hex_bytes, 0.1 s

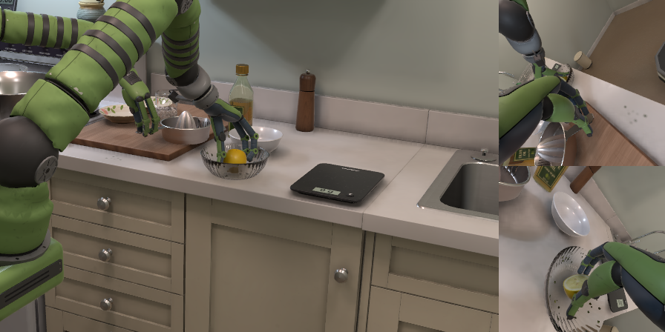R -20 564 1761, 22 94 -26, 76 0 65, 69, tips 15 -2 146, 23 80 144, 6 85 145. L -251 536 1902, 20 97 17, -67 0 74, 19, tips 16 -23 147, 23 -57 144, 6 -59 144. Camera 605, 1 31 95, 100 -4 0

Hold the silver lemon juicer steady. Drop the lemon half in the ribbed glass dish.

7FB8037FB8008008005DE80080080080081A800800800800800800800800800800F6B800800800800800800800800800
